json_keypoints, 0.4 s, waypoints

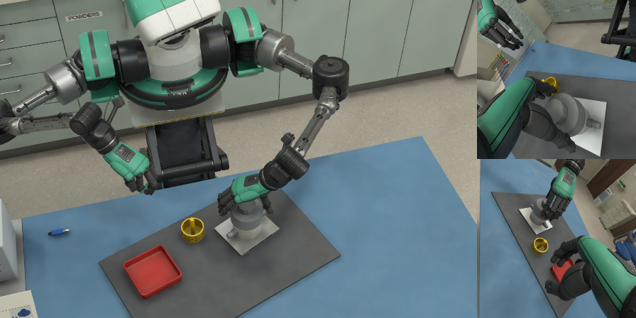R 450 -157 1028, 1 0 -100, 64 77 1, 33, tips 15 23 125, 24 70 125, 6 71 125, -10 40 66, -21 39 60. L 535 90 964, 2 -1 -100, 39 92 0, 96, tips 15 9 124, 21 -101 126, 4 -103 125, -12 -103 122, -28 -102 104. Base. Camera 1546 -167 2294, -65 15 -74, 24 97 -1
{"right": {"points": [449.1, -157.8, 1148.2, 433.4, -177.5, 1028.0, 467.0, -136.9, 1028.5], "thumb": [15.1, 22.8, 124.5], "index": [23.9, 70.2, 125.2], "middle": [6.0, 70.8, 125.0], "ring": [-9.8, 40.2, 65.7], "little": [-21.4, 39.4, 59.7]}, "left": {"points": [533.2, 91.3, 1084.3, 558.0, 143.8, 964.4, 512.5, 37.1, 964.3], "thumb": [15.1, 9.1, 123.9], "index": [21.0, -101.2, 125.7], "middle": [3.7, -102.7, 125.3], "ring": [-12.5, -103.2, 121.9], "little": [-28.1, -101.6, 103.7]}, "base": [0.0, 0.0, 0.000]}

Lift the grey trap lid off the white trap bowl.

{"right": {"points": [448.9, -158.0, 1148.3, 433.2, -177.7, 1028.1, 466.7, -137.0, 1028.6], "thumb": [15.2, 23.4, 125.0], "ring": [-9.8, 40.4, 66.3], "little": [-21.2, 39.5, 59.7]}, "left": {"points": [533.5, 91.5, 1068.9, 583.4, 120.2, 948.7, 484.4, 59.7, 949.2], "thumb": [15.1, 9.2, 124.3], "index": [21.1, -102.6, 125.6], "middle": [3.7, -102.9, 125.3], "ring": [-12.5, -102.7, 121.8], "little": [-28.1, -101.7, 103.7]}}
